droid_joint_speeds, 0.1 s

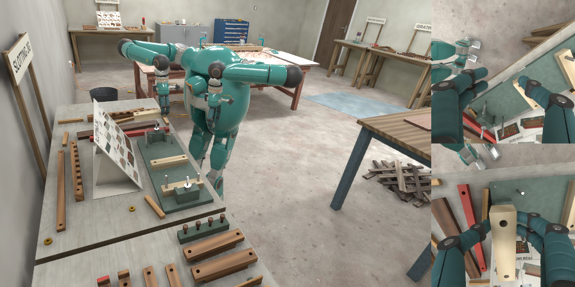R joints 99 44 -74 111 98 -87 29, 378 -34 186, 1 2 -100, 53 85 2, 31, tips 0 -24 145, 12 24 146, -12 24 146. L joints 90 83 -69 123 -76 89 80, 368 260 213, 0 0 -100, 94 34 0, 46, tips 0 32 146, 12 -31 146, -12 -31 147. Torso joints 484. Base. Camera 1232 835 721, -73 -46 -51, -57 82 8

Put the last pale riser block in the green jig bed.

[-0.01, -0.48, -0.10, -0.39, -0.14, 0.05, -0.01, 0.87, 0.000, 0.000, 0.000, 0.000, 0.000, 0.000, 0.000, 0.000, 0.000, 0.00, 0.00, 0.00, 0.00, 0.00, 0.00, 0.01, 0.63, 0.000, 0.000, 0.000, 0.000, 0.000, 0.000, 0.000, 0.000, 0.000, 0.000, 0.000, 0.000, 0.00]
